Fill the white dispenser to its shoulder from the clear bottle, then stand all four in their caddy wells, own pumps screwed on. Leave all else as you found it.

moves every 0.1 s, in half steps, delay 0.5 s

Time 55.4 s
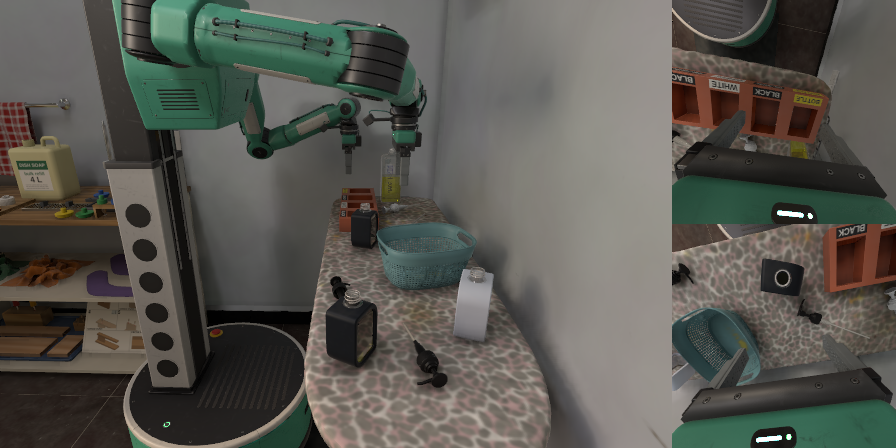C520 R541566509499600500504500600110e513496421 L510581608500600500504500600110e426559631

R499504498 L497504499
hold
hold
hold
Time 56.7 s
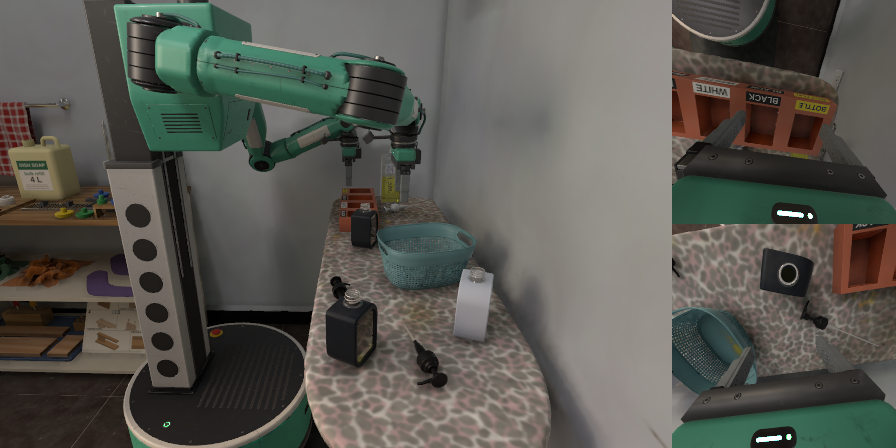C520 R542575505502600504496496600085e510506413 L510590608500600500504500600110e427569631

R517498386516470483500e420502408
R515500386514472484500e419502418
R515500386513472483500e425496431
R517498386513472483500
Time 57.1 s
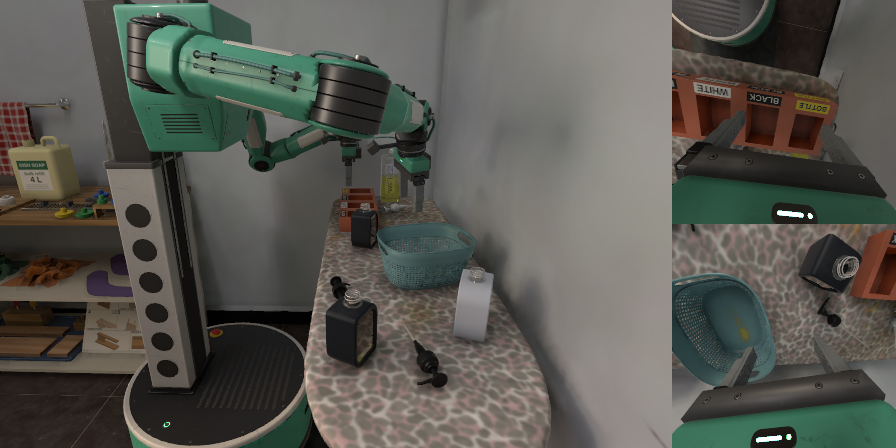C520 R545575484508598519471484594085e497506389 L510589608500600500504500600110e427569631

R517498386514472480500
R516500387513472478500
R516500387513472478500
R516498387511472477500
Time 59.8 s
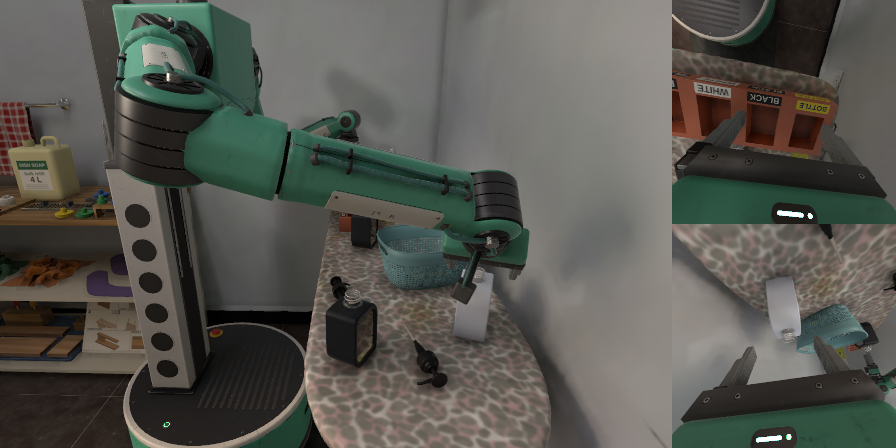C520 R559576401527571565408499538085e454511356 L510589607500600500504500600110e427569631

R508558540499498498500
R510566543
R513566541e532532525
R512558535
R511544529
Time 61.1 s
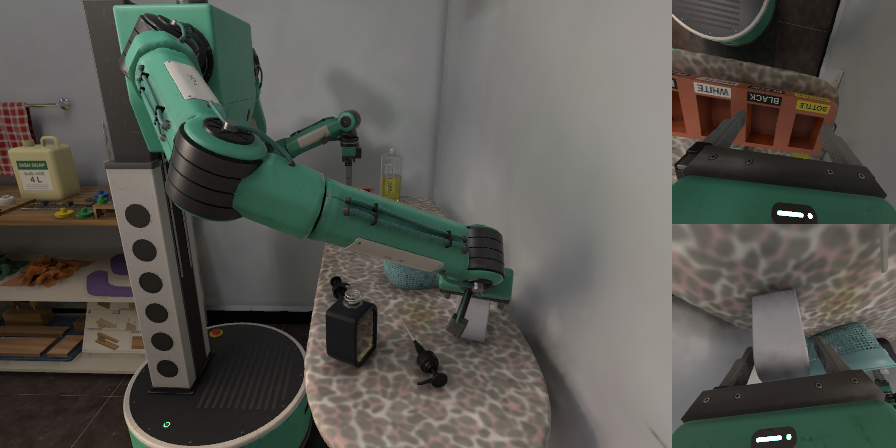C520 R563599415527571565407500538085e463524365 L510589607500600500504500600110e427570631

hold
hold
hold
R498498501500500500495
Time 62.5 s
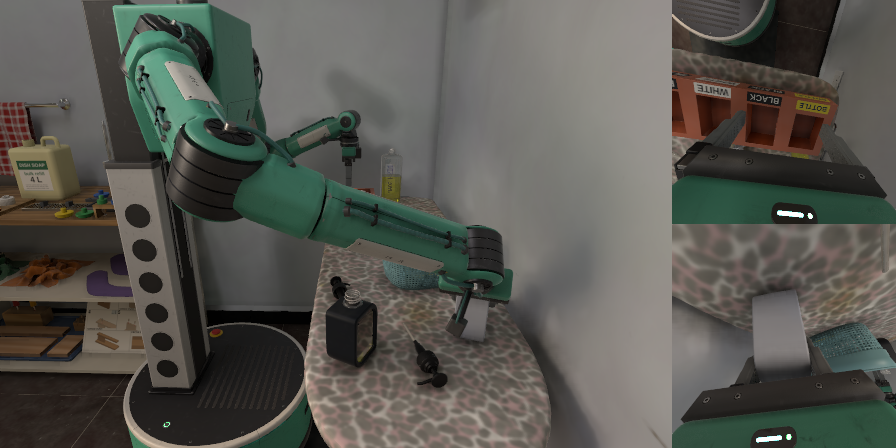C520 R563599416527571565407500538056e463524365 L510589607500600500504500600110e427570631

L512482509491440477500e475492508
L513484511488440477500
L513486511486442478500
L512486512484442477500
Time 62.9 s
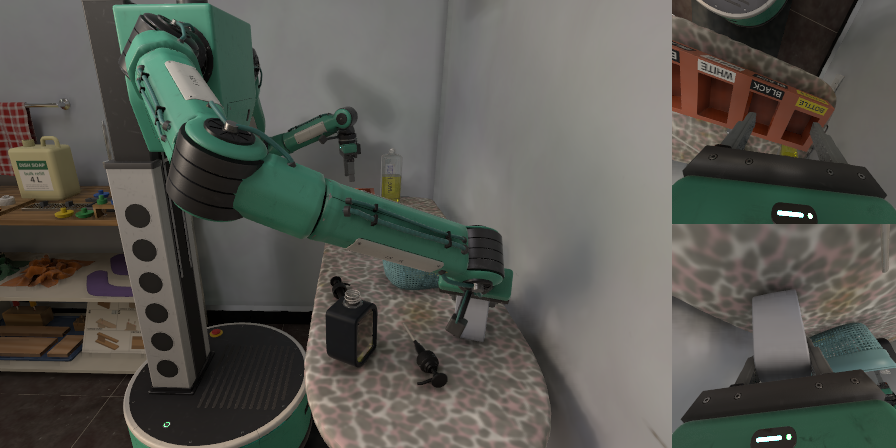C520 R563599416526571565407500538056e464524365 L511585608510599501475502597081e423562640

L512488512482442478500
L513488513479444478500
L513488513477446477500
L513490513477446477500
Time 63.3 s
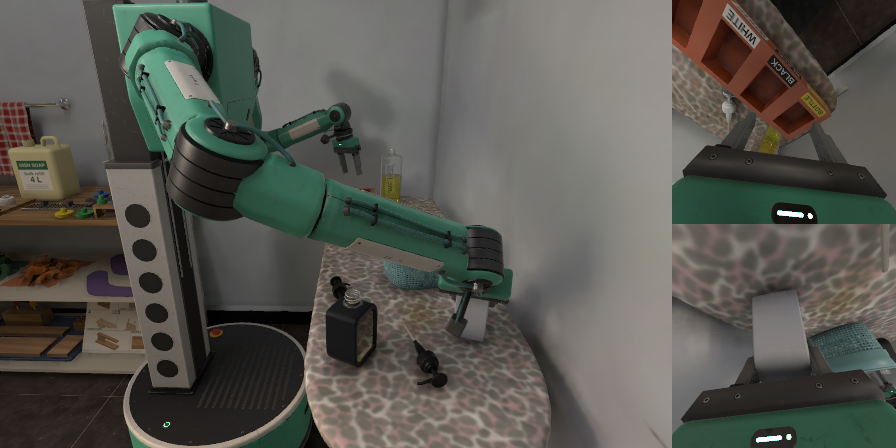C520 R563599416526571565407500538056e464524365 L514582610526597501438516577081e418564637

L513490513475446478500
L514490512472448477500
L513492513469450477500
L513492513468450478500
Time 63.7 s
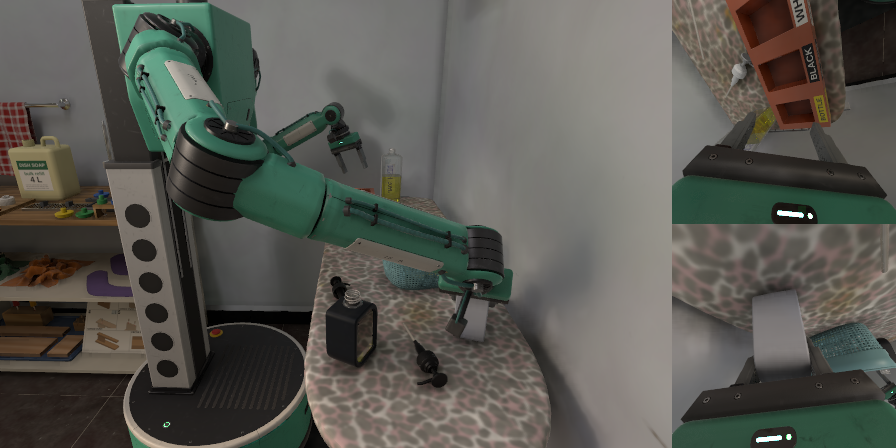C520 R563599416526571566407500538056e464524365 L517579613541591501417536542081e413573624

L513492513465452477500
L513492513464452475500e507524416
L510492513462454476500
L510492513460456477500
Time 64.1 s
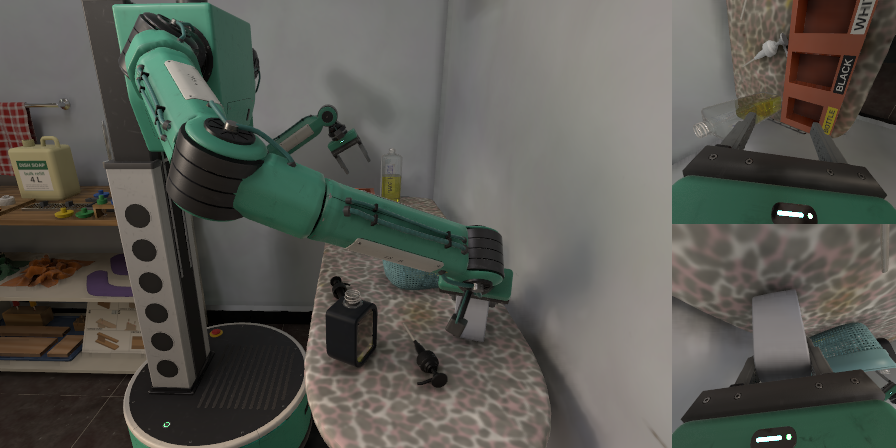C520 R563599416526571566407500538056e464524365 L520577615554584502416554500081e411582607

L513492513458458477500
L513494513458460477500
L510492513455462476500
L507494512453464477500
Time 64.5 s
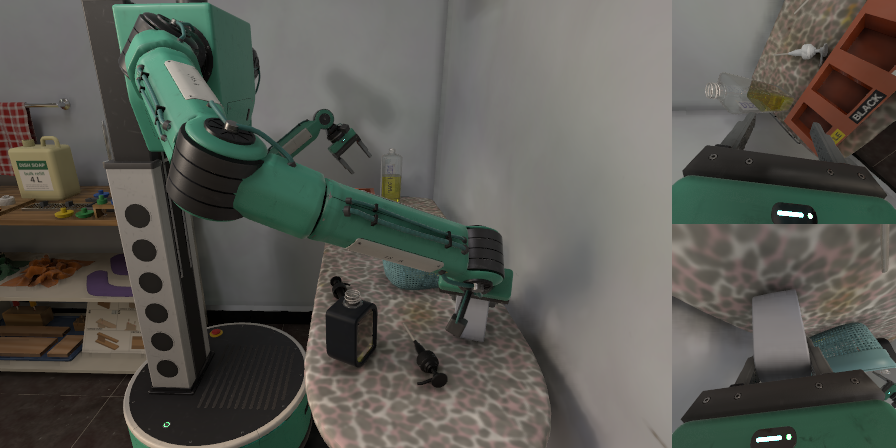C520 R563599416526571566407500538056e464524365 L523576618567574503434561457081e412587590

L509494511452464475500
L509494511452466475500
L506494510451470478500
L505494509454474479500e512496467
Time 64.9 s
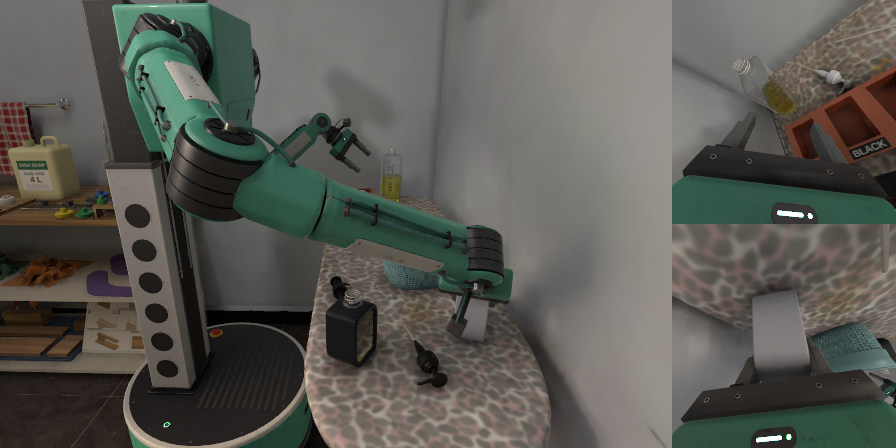C520 R563599415526571566407500538056e464524365 L526575620578563503462551423081e418589572

L504496507464480482500e489498490
L500498504475488490500e488500496
L499498503488494496500
L498500501496498498500
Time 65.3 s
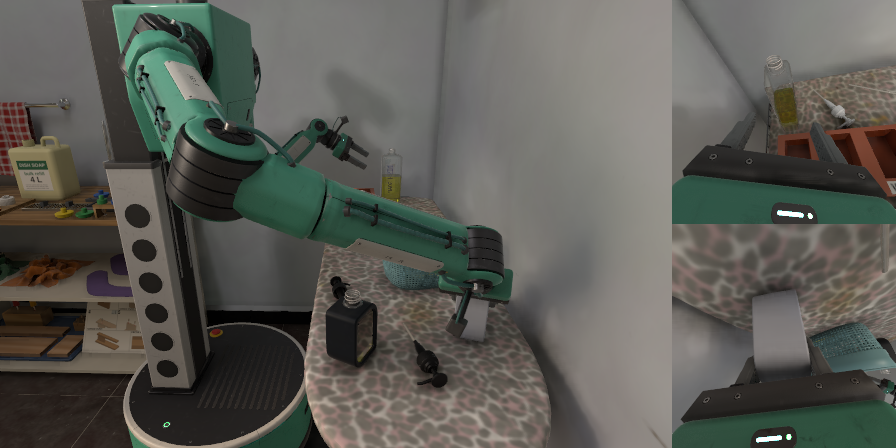C520 R563599415526571566407500538056e464524365 L528573622587550504491524403081e425588557

hold
hold
hold
hold
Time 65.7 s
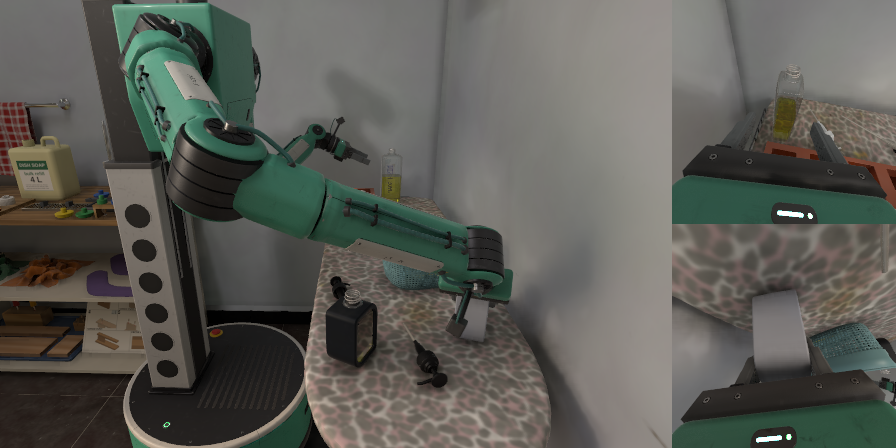C520 R563599415527571566407500538056e464524365 L529573623591541504504500400081e424588555

hold
L498498504
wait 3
L514504501
L534510498
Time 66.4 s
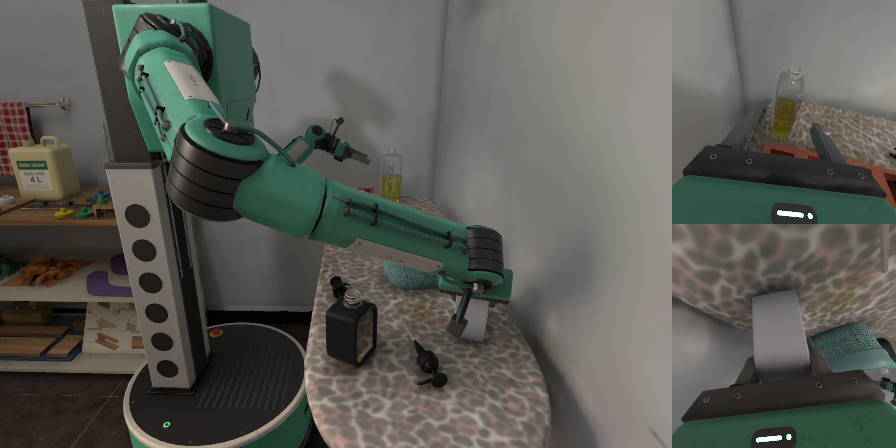C520 R563599415527571566407500538056e464524365 L529573623591541504505500400081e424588555

L555518497500502500500
L564524498
L573528500500502500500
L574532502
L567530502
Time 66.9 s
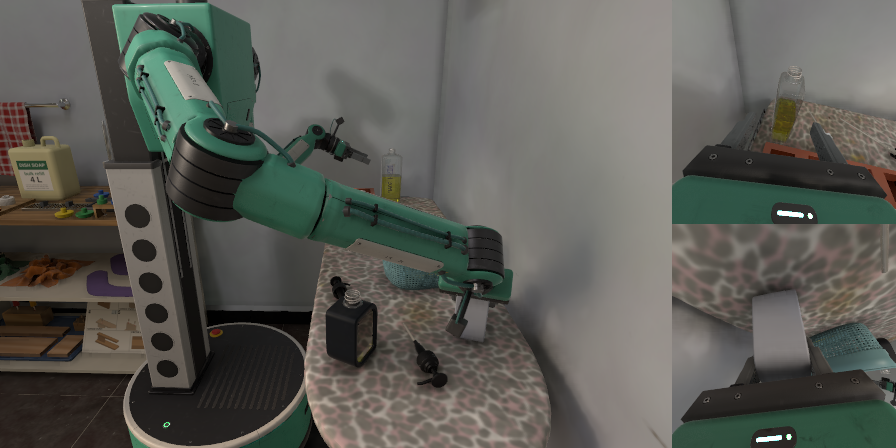C520 R563599415527571566407500538056e464524365 L531573623591541504504500400081e426588555

L553526503
L535514504
L518508503
hold
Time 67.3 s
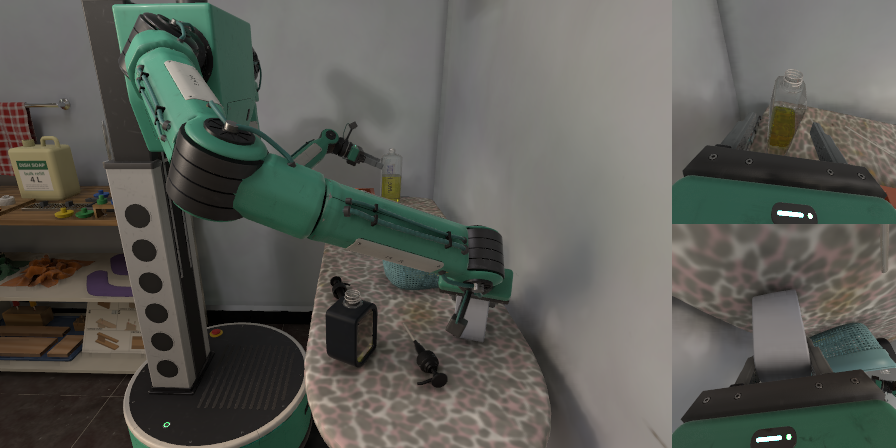C520 R563599415526571566407500538056e463523365 L545578622591541503503500400081e436587557

hold
L498500501500500500467
L498500501
hold
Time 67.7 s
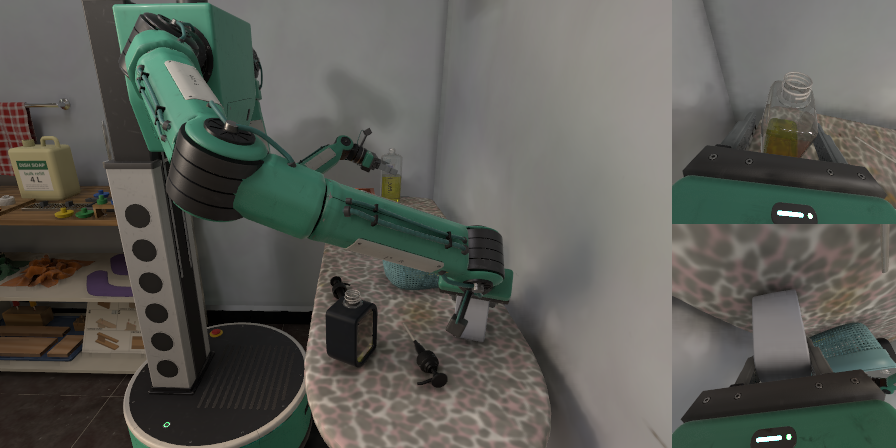C520 R563599415527571565407500538056e463523365 L556583623591541503503500400081e442586558

hold
hold
L497498502500500500496
hold
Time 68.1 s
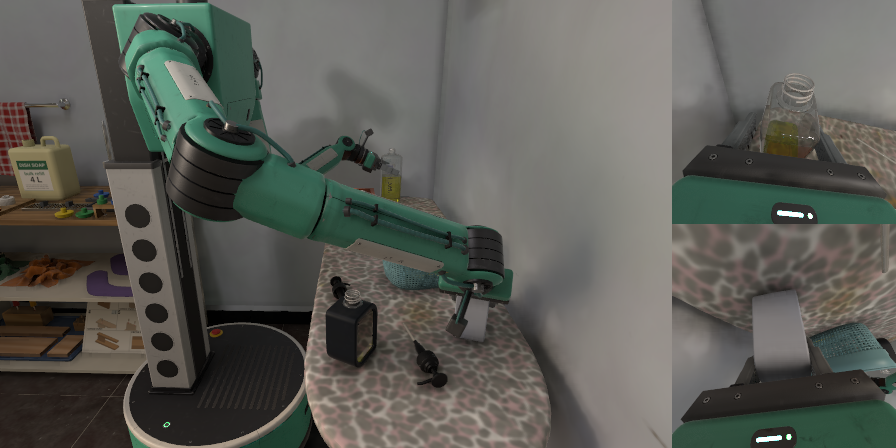C520 R563599415527571566407500538056e463523365 L556583622591541503503500400068e442586558

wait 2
R498488501 L498486501
R498472501 L498470501
R498446504500502500500 L501448497500504500500e516500514
R495426508 L500432493499508498500e519500524
R495410519502504499500 L503428482499514498500
R493406535502506499500e489456481 L506432471502522499500
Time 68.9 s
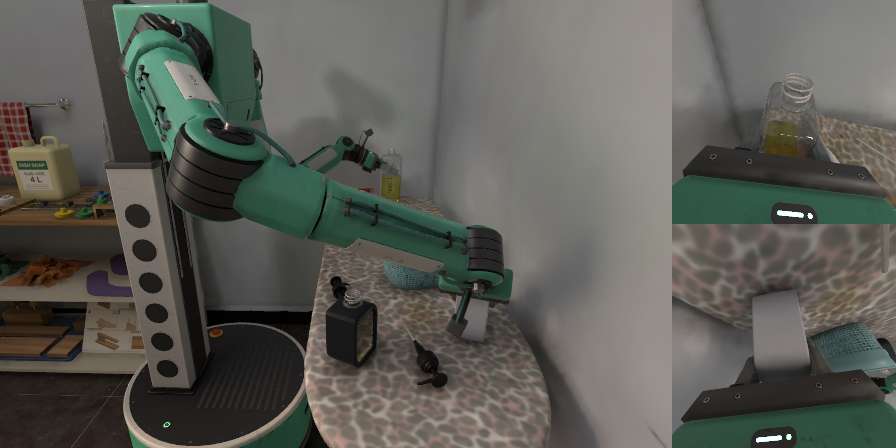C520 R563599415526571566407500538056e463523364 L556583622591541503503500400050e442586558

R490412553500506500500 L510442454502526499500
R487418567500508500500 L512450443499528498500
R483432580500508500500 L513460436499530498500
R480440587502510499500 L513466433500530500500
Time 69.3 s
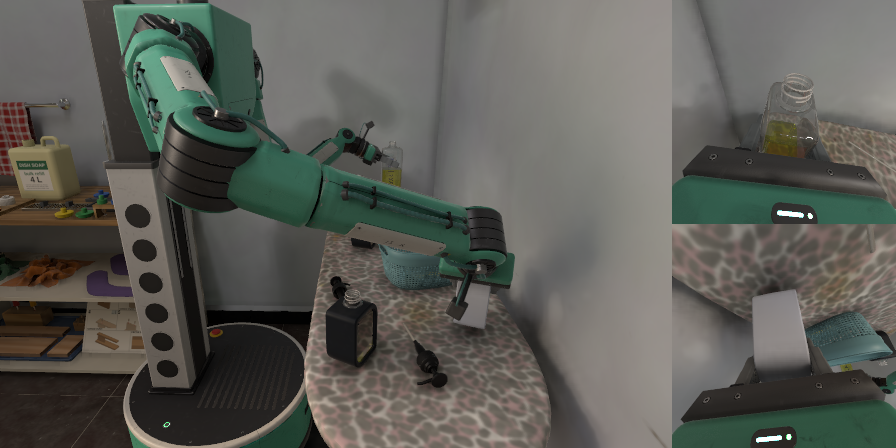C520 R562588416527571565408500539056e461517361 L556572621591541499499500400050e446586562

R480450594502508499500e519478505 L514470431500530500500
R479456597500508500500 L515474428499530498500
R480462601500508500500 L513478429499528498500
R478466602500510500500 L512480427500528500500
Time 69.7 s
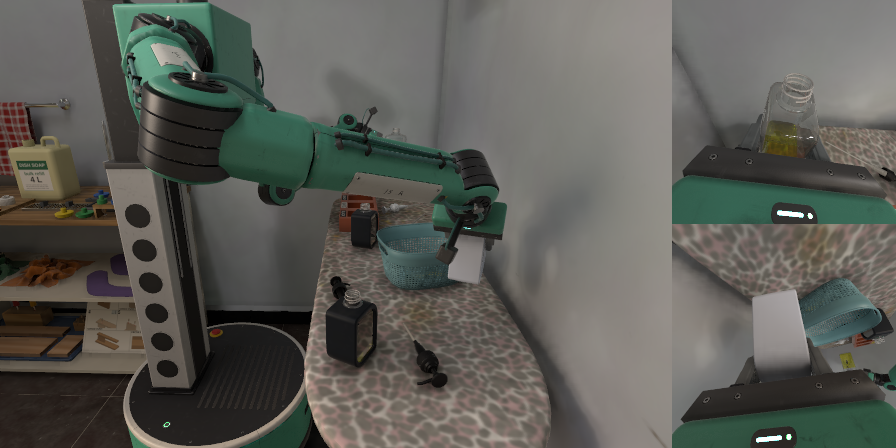C520 R561570428531571563410500544056e459509358 L559561611589541482481500402050e450585567

R476472603500510500500 L512482427500528500500
R476476603500510500500 L514484426500530500500
R477480605502508499500 L512486427499530498500
R477482605502508499500e559508543 L512486427501528497500
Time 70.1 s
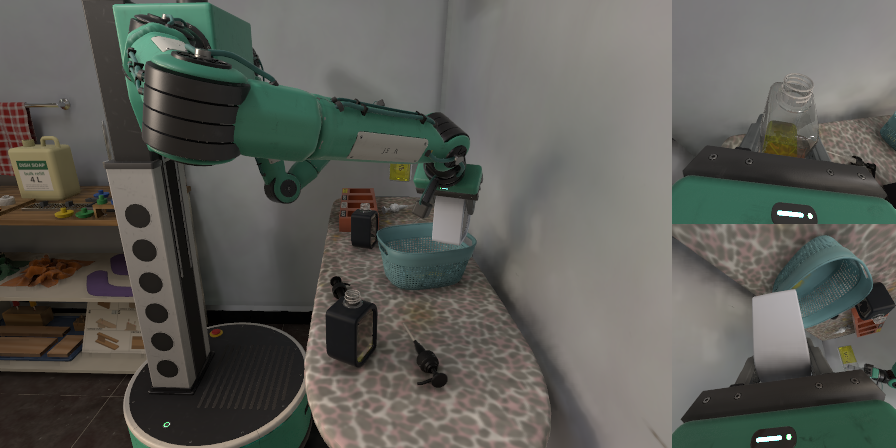C520 R557560447535571561413500550056e464505360 L562556596584541463460500408050e454584568

R477486605501510502500e563510550 L512488427500528500500
R477488605500510500500 L512488427500528500500
R477490605500510500500 L512490427500530500500
R476494606500510500500 L509492427499530498500
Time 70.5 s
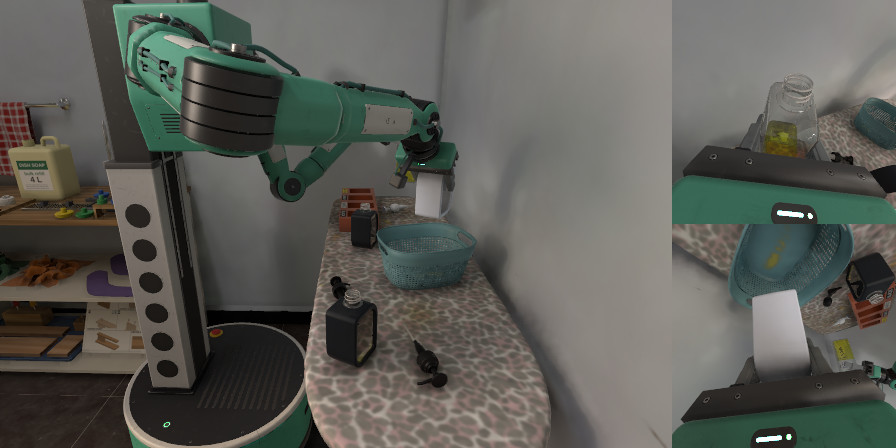C520 R552555469540571559417500556056e474506366 L565553580574541447442500419050e459582568

R476498606500510500500 L510490428499532498500
R477502605502510499500e558532587 L509492431500532500500
R476506603502510499500e554530592 L507492435500532500500
R477510601500510500500 L504494441501532497500
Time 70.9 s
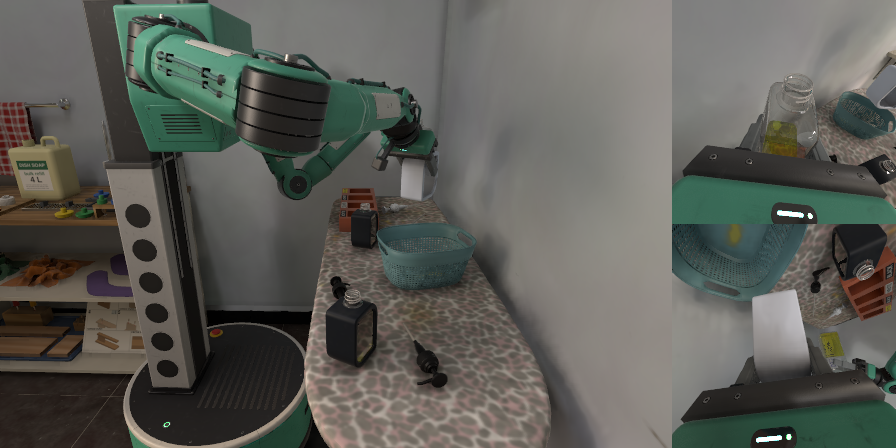C520 R548553491543571556421500561056e487509377 L568551564562541433426500432050e465580567

R478516595500510500500 L500494458503526489500
R482522586500510500500 L493492474506520480500
R484526562500510500500 L489488486512512469500
R490520537 L486484492514504461500
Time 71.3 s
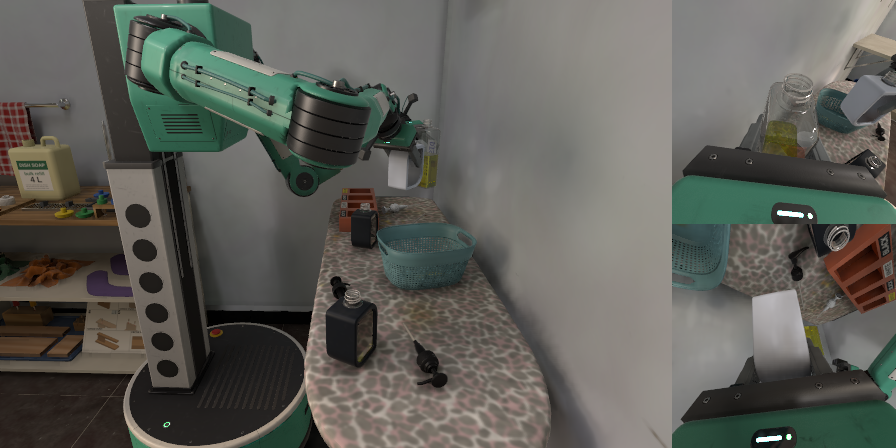C520 R544553513547570553426500567056e499516396 L571550549544541420413500451050e472576566

R493510516500504500500 L482482494515500456500
L481482493514500454500
L481478493514500454500
L481476495515500456500
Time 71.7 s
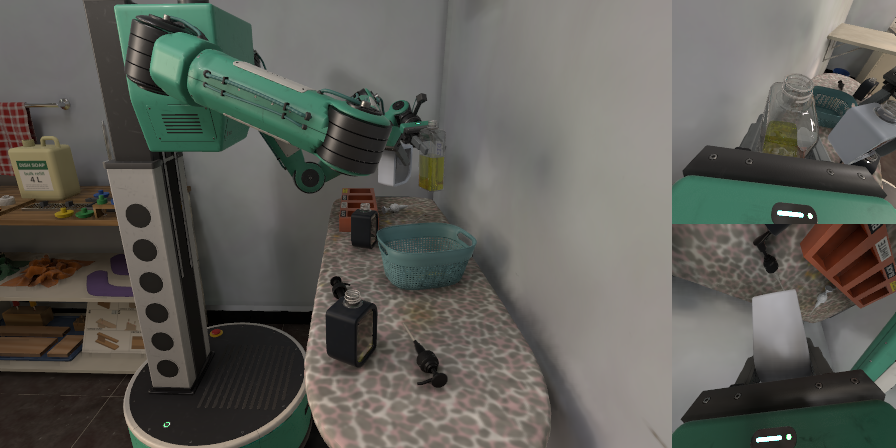C520 R540557532551571549431500572056e505524414 L571549541534540415406511468050e474575567

L480474494515500456500
R497498499 L478474495515500456500
L480474494515500456500
L482476494514500458500
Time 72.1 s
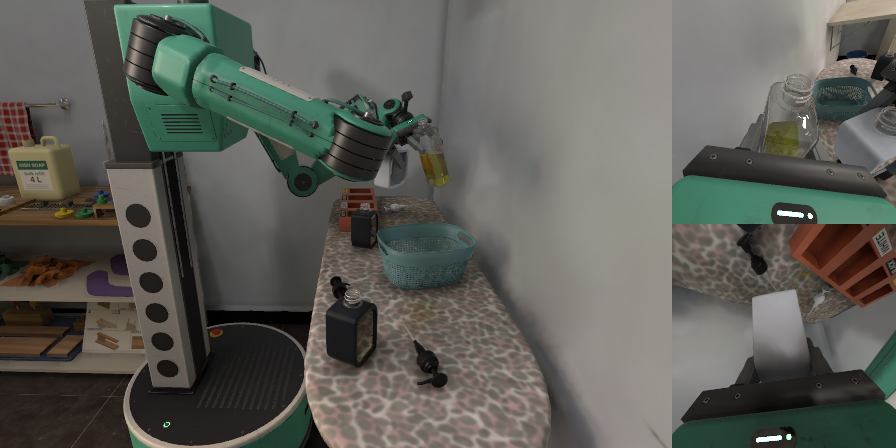C520 R539559536552571548433500574056e506526417 L569547540544537418413539471050e468578567

L488482496511500468500
L493486500505500478500
L496494500503500489500
L497496499
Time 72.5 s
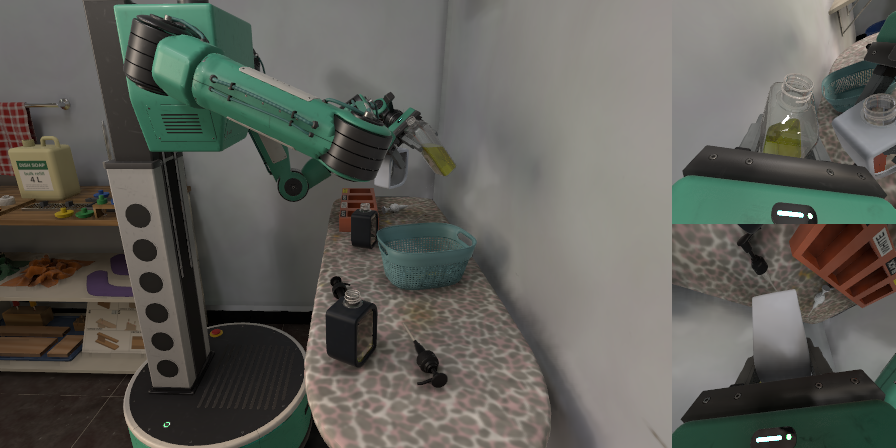C520 R539559535552571548433500574056e506526417 L565542539556529423433571478050e459582567

L497496499501500497500
hold
L497496499
hold
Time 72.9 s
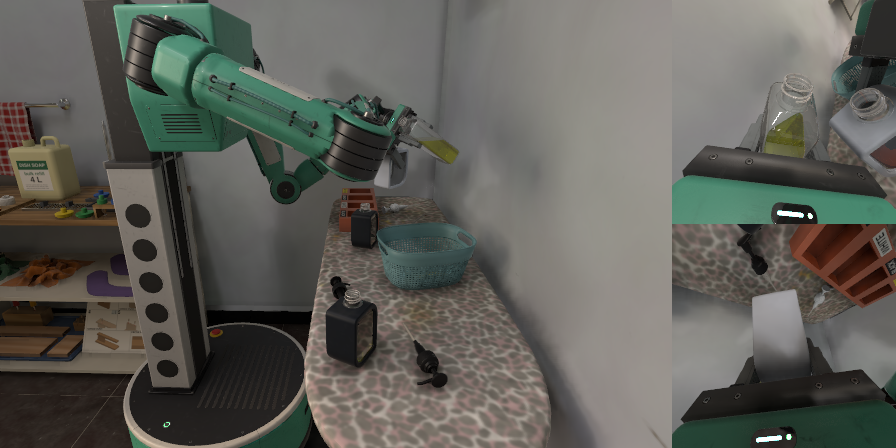C520 R539559535552571548433500574056e506526417 L563539538562522424449584483050e455584568

hold
L497496499501500497500
hold
R498498497
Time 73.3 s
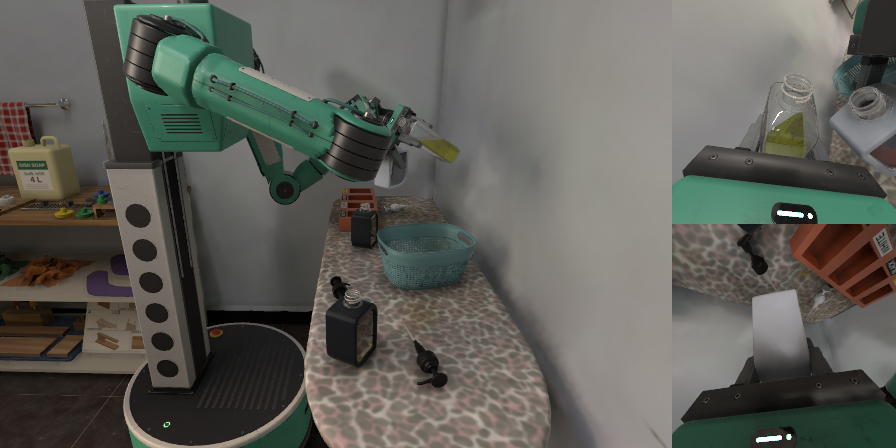C520 R539559535552571548433500574056e506526417 L563539538562522424449584483050e455584568

hold
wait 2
L503496493504500491500
L505496490507502481500
R497498499 L501496490509502476500
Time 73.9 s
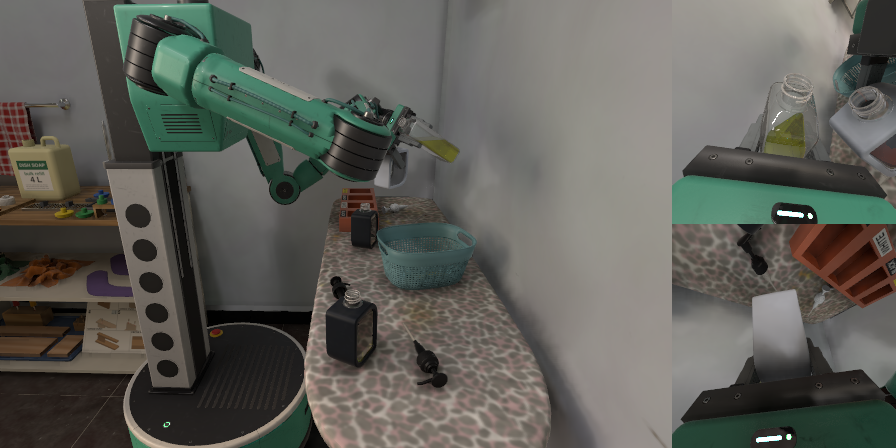C520 R539559535552571548433500574056e506526416 L563539538562521424450585483050e455584568

L492494495509500473500
L488494496508498471500
L486494497508500471500
L488494496508500471500
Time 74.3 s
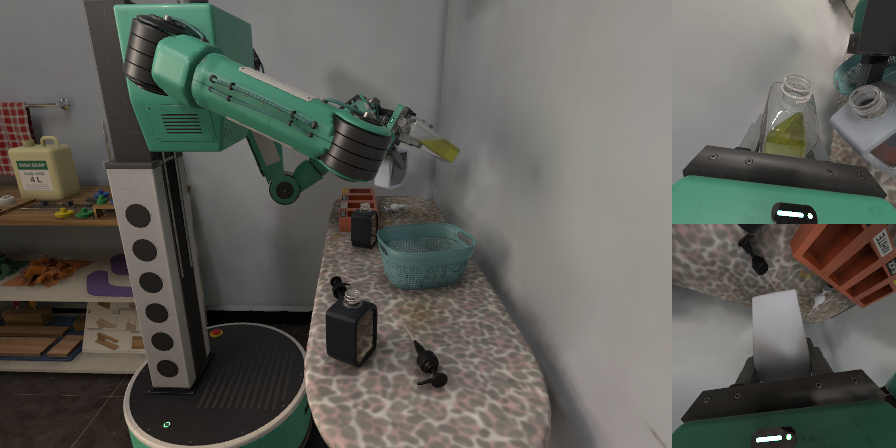C520 R539559535552571548433500574056e506526416 L563539537562521425451586484050e455584568

L489494497509500473500
L492492498509500476500
L496490500508500479500e495502499
L497490499506500480500
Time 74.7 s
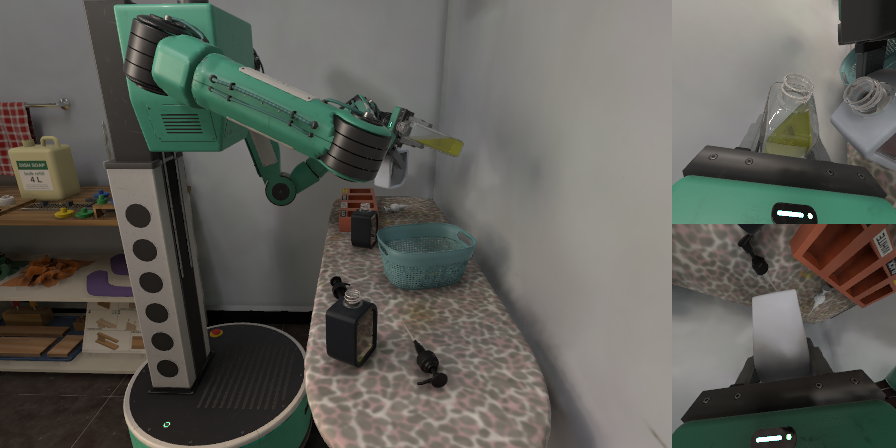C520 R539559535552571548433500574056e506526416 L563539536566513426470595490050e450586568

L499490498506500482500
L497490499504500484500
L496490500503500486500
L496490500504500488500
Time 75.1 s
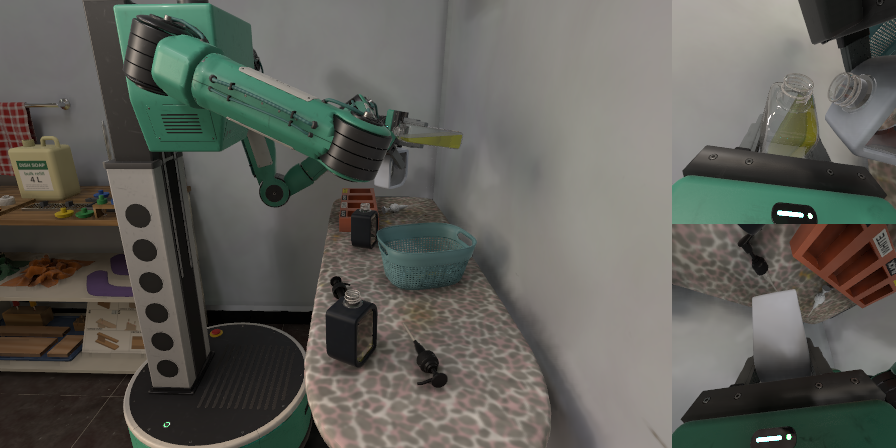C520 R539559535552571548433500574056e506526416 L561538535567506426487599496050e446586569

L496490498503500489500
L496490498504500491500
L497492499502500492500
L498492501501500495500
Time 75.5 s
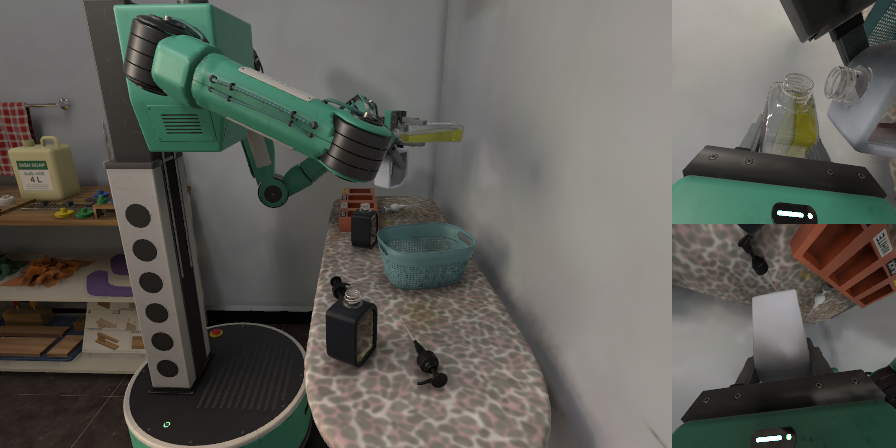C520 R539559535552571548433500574056e506526416 L561536535567500426499600500050e445587569

hold
L497496499
hold
hold
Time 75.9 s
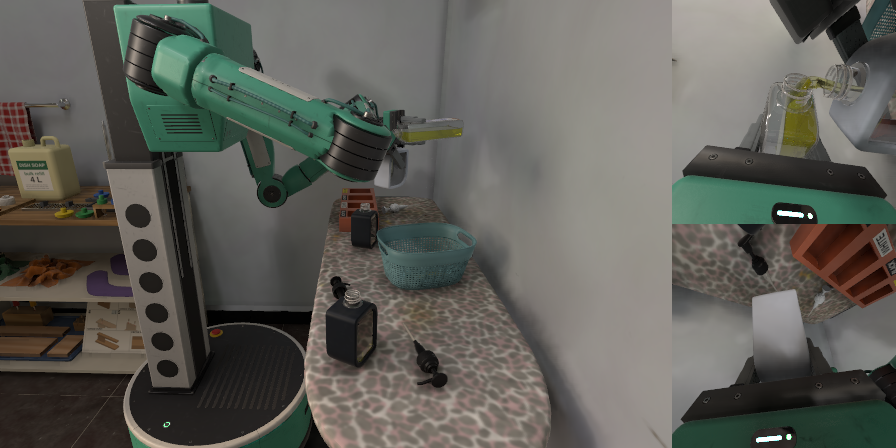C520 R539559535552571548433500574056e506526416 L561535535567498426506600502050e445587570

hold
hold
L496496498
hold
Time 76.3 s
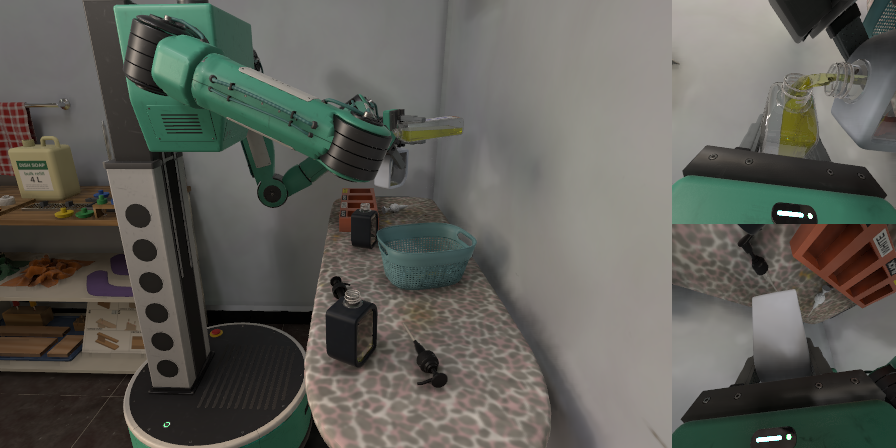C520 R539559535552571548433500574056e506526416 L561535535567497426507600503050e445587570

L496496498
hold
hold
hold
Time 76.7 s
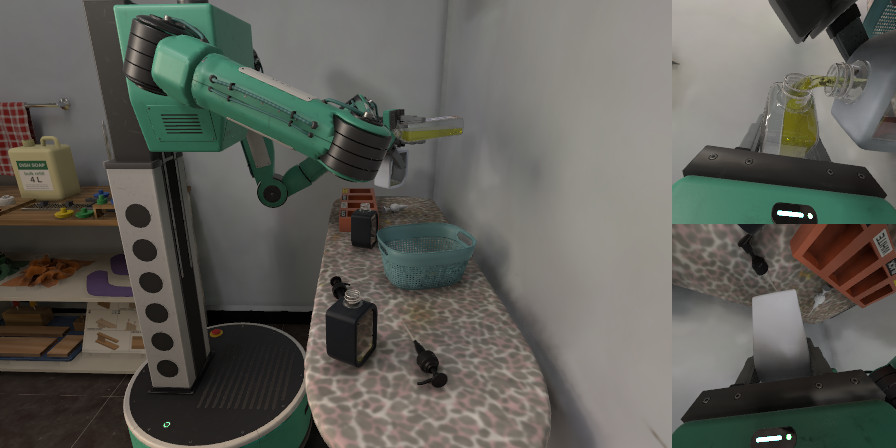C520 R539559535552571548433500574056e506526416 L561535535567497426507600503050e445587570

hold
L498496501
L497496502501500497500
hold
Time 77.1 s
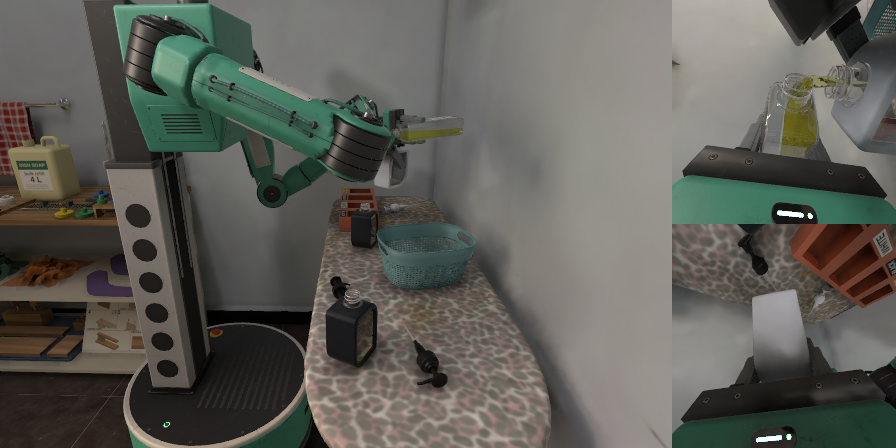C520 R539560535552571548433500574056e506526416 L561535535567497426507600502050e445587570

L497496499501500497500
hold
L497496499501500497500
L497496499
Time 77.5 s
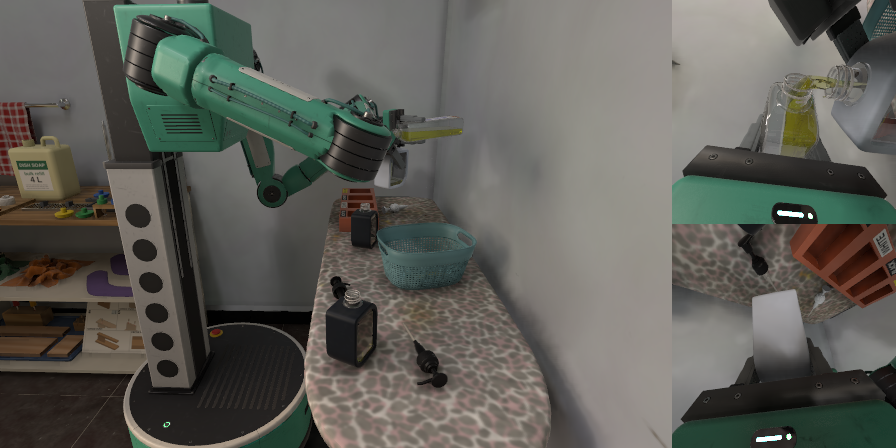C520 R539560535552571548433500574056e506526416 L561534535567497426507600503050e445587570

hold
L497494499501500497500
hold
hold
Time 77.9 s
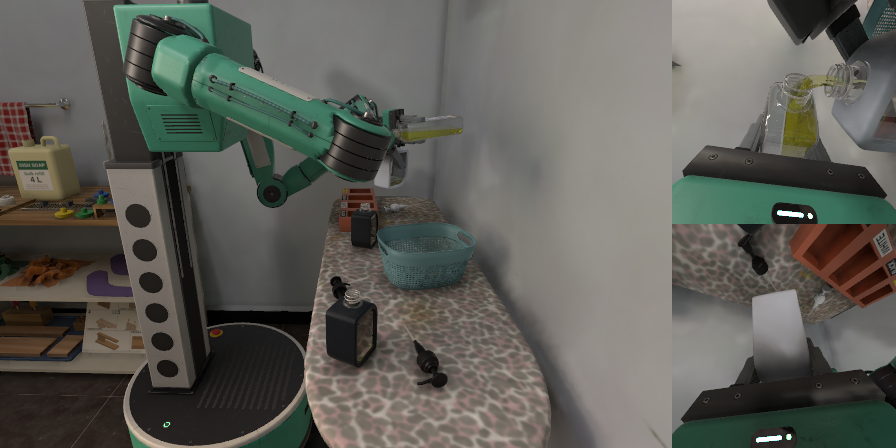C520 R539560535552571548433500574056e506526416 L561534535567496426508600503050e445587570

L497496499501500497500
hold
hold
L497496499
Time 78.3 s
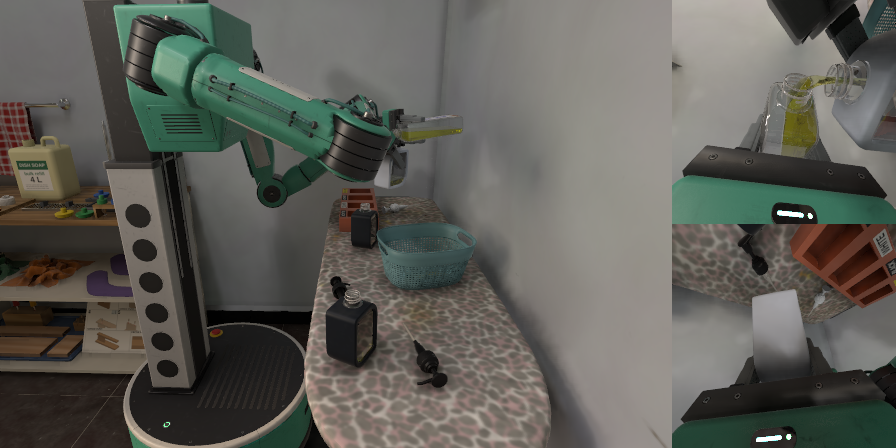C520 R539560535552571548433500574056e506526416 L561534535567496426509600503050e445587570

L497496499501500497500
hold
hold
hold
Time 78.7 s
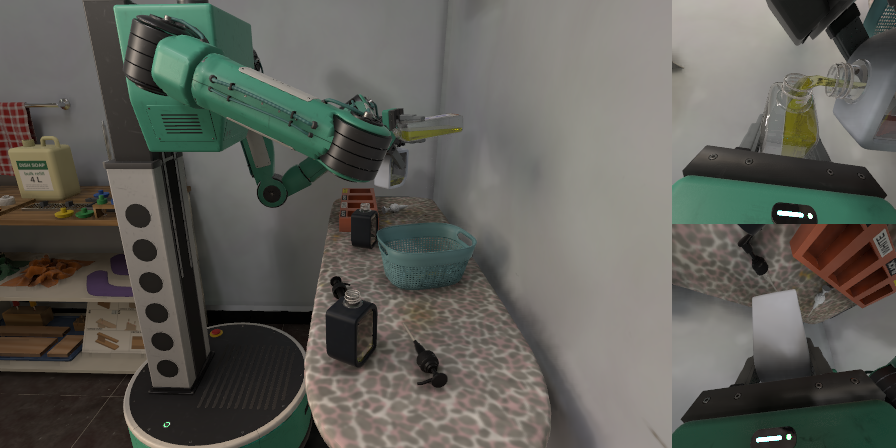C520 R539560535552571548433500574056e506526416 L560534535567495426510599503050e445587570

hold
hold
hold
L497496499
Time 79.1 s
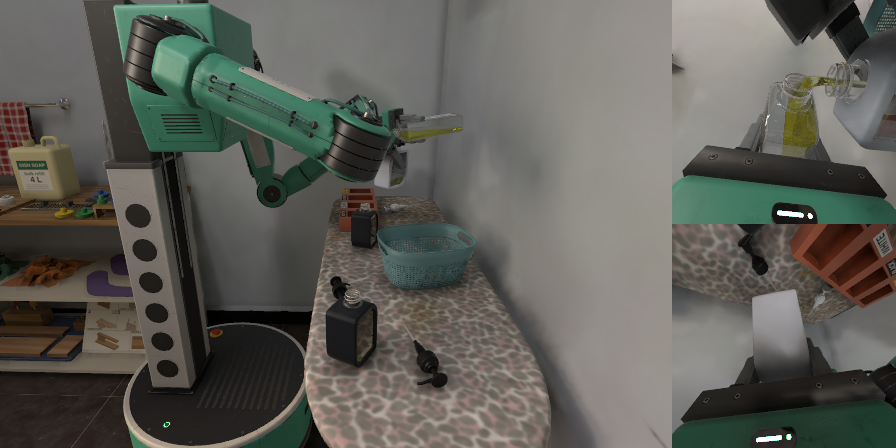C520 R539560535552571548433500574056e506526416 L560534535567495426511599504050e445587570

L497496499501500497500
L497494499
L497496499501500497500
L497494499501500497500
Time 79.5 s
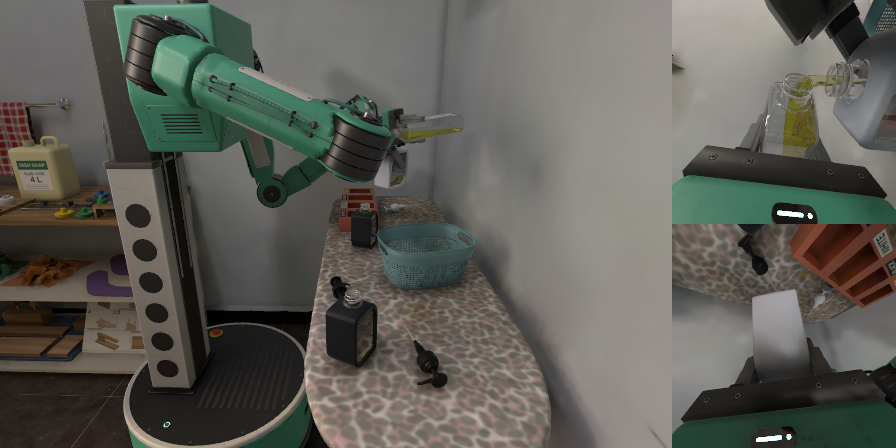C520 R539560535552571548433500574056e506526416 L560534535567495426511599504050e445587570

L497496499501500497500
L497496499501500497500
L497496499501500497500
L497494499501500497500
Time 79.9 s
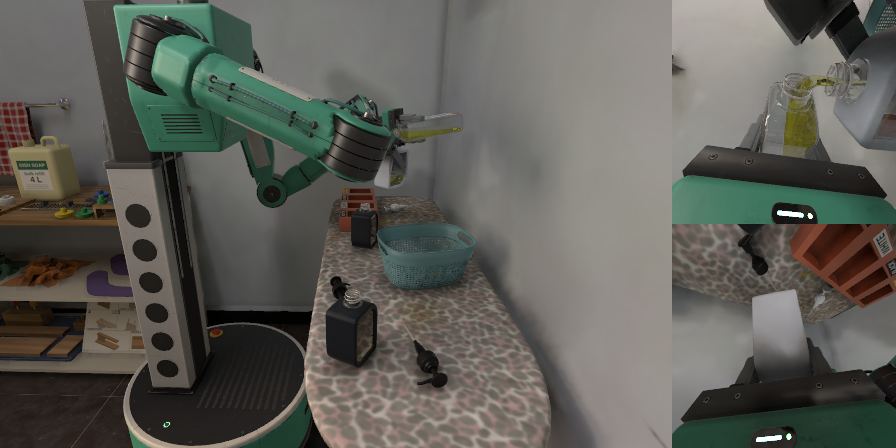C520 R539560535552571548433500574056e506526416 L560534535567495426512599504050e445587570

L497494499501500497500
L497496499501500497500
L496496498501500497500
R497498499500500500504
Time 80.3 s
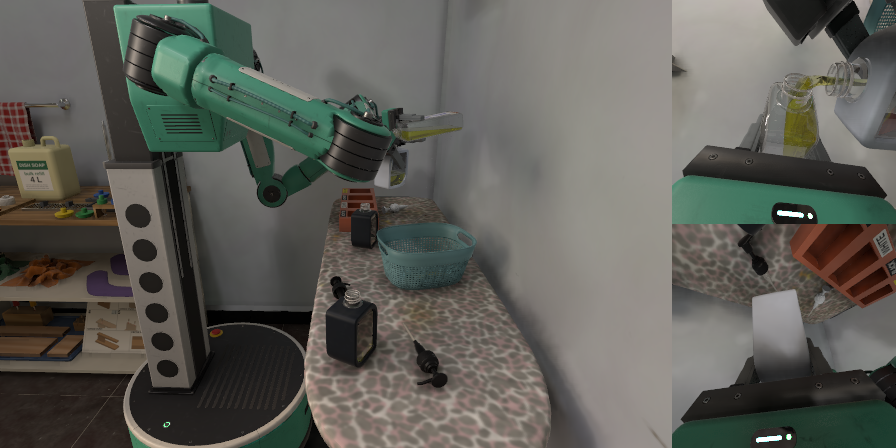C520 R539560535552571548433500574056e506526416 L560533535567494426514599505050e445587570

L497496499501500497500
L496496500
L496496500501500497500
hold
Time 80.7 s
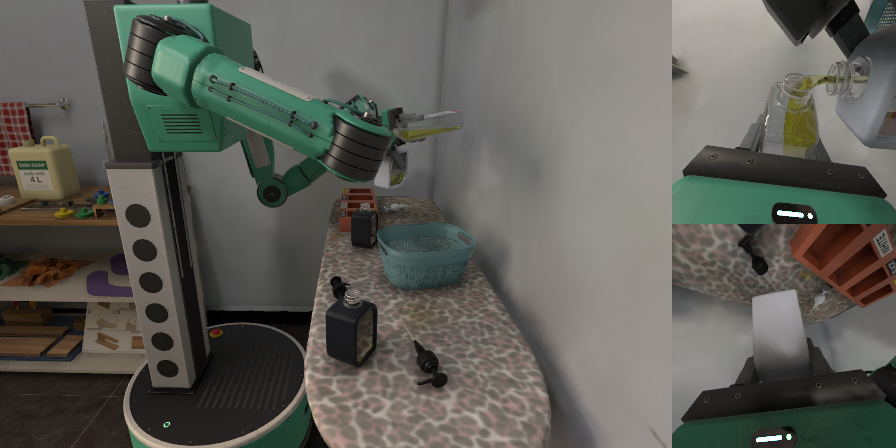C520 R539560535552571548433500574056e506526416 L560533535567493426515599505050e445587571

L497496499501500497500
hold
hold
hold
